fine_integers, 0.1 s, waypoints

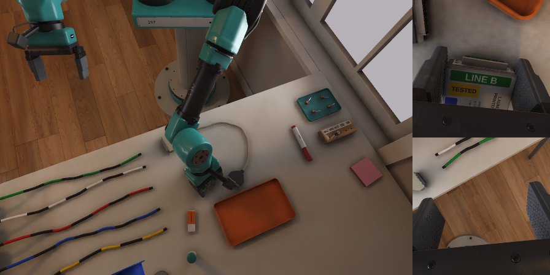R 605 -321 278, 62 3 -78, 3 -100 -1, 94. L 838 51 21, 31 26 -92, 64 -77 0, 70. Camera 996 6 821, -36 5 -93, 3 100 4
60453,-32067,27805,-29477,-345,-10304,9400,83803,5064,2097,-27689,-9970,-5794,6975

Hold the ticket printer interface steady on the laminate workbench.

60454,-32067,27806,-29476,-345,-10304,9400,82803,5097,2097,-25296,-13998,-5302,5990
